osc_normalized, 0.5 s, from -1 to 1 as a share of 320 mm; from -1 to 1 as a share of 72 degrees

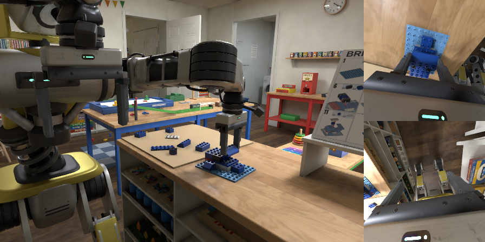R 278 20 1049, 0 0 -100, 0 -100 0, 110. L 203 488 878, 0 0 -100, 10 -99 0, 62. Base. Camera 676 -103 1144, -75 61 -23, 63 78 1

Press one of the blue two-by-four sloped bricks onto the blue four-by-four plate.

[0.000, 0.000, 0.000, 0.000, 0.000, 0.000, -1.00, 0.005, -0.002, -0.065, 0.000, 0.000, 0.000, 0.05, 0.000, 0.000, 0.000]
